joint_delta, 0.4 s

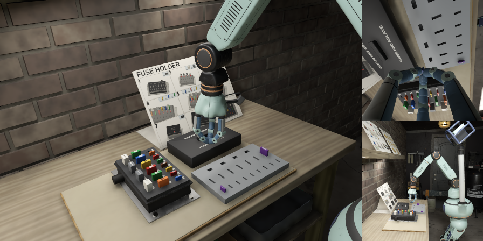R joints -16 27 112 -1 33 -121, 445 137 122, 5 4 -100, -73 68 -1, 0, tips 0 -10 145, 4 5 144, -5 5 144. Torso joints 306. Base. Camera -175 546 555, 80 -41 -44, -48 -87 -6

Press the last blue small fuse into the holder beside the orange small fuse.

R446609287513609252531t500528480i472481472m528482473 B500500500
